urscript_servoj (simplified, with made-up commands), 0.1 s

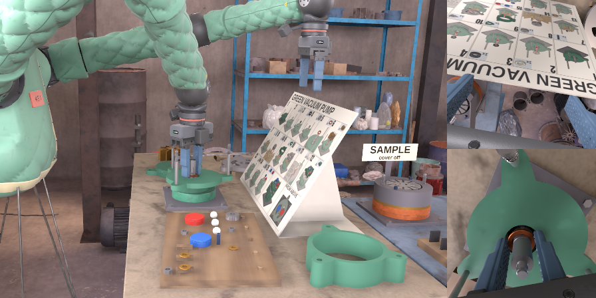R joints -49 138 42 132 101 -58 122, 566 -189 76, 0 0 -100, 73 68 0, 31. L joints 105 7 -90 68 -77 97 -119, 872 -146 298, 0 0 -100, 0 100 0, 110. Torso joints 547. Camera 508 -1324 389, 12 97 -22, 99 -11 3
right: servoj([-0.8623, 2.4000, 0.7312, 2.3125, 1.7612, -1.0157, 2.1215])
right: rq_move(184)
left: servoj([1.8384, 0.1250, -1.5658, 1.1821, -1.3456, 1.7014, -2.0684])
left: rq_move(0)
set_torso([0.547])

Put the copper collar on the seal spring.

right: servoj([-0.8590, 2.4009, 0.7291, 2.3172, 1.7524, -1.0141, 2.1297])
right: rq_move(161)
